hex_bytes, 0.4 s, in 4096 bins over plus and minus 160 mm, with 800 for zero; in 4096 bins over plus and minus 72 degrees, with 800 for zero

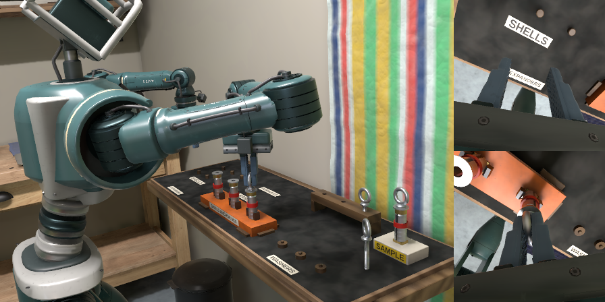R 29 351 1044, 0 100 0, 97 0 -23, 8. L -144 340 1427, 1 100 0, 68 -1 -73, 42. Base. Camera 484, -2 25 97, 100 8 0

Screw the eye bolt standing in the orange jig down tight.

8008008007FD7FED73F008008008008008008009E1800800800
